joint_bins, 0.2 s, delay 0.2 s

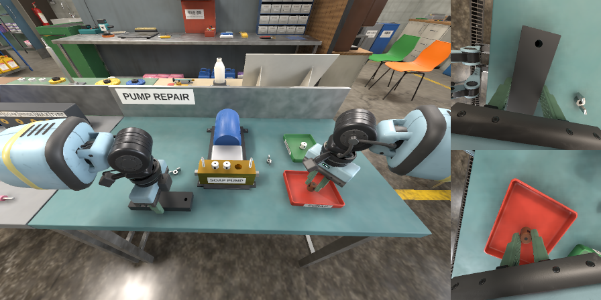R joints 127 56 -101 114 -90 84 -70, 474 -274 35, -1 -1 -100, 80 60 -1, 21. L joints 125 46 -101 122 87 -82 -15, 429 187 17, 0 1 -100, 100 -2 -1, 50. Torso joints 335. Base. Head 0 45. Camera 219 0 438, 71 0 -71, 0 -100 0

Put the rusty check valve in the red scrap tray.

128 128 128 127 128 128 128 117 128 128 128 128 128 128 128 92 128 128 128 128 128 128
